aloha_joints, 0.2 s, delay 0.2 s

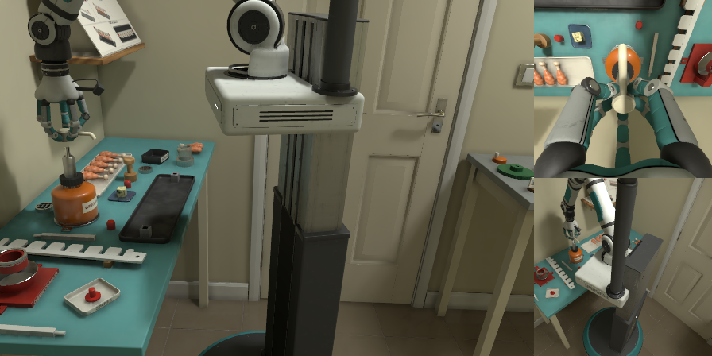R joints 19 32 114 0 34 -41, 516 -153 243, 0 0 -100, 92 38 0, 26, tips 0 -21 146, 21 -6 146, 13 17 146, -13 17 146, -19 -6 146. Torso joints 911. Base. Camera 272 965 591, -23 -89 -40, -97 23 5
[0.325, 0.557, 1.989, -0.001, 0.593, -0.719, 0.17, 0.000, -0.021, 0.146, 0.021, -0.006, 0.146, 0.013, 0.017, 0.146, -0.013, 0.017, 0.146, -0.019, -0.006, 0.146, 0.911, 0.000, 0.000, 0.000]

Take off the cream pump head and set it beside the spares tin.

[0.310, 0.518, 2.024, 0.013, 0.600, -0.662, 0.07, 0.000, -0.002, 0.135, -0.009, 0.000, 0.127, -0.006, -0.005, 0.127, 0.007, -0.004, 0.128, 0.008, 0.002, 0.129, 0.911, 0.000, 0.000, 0.000]
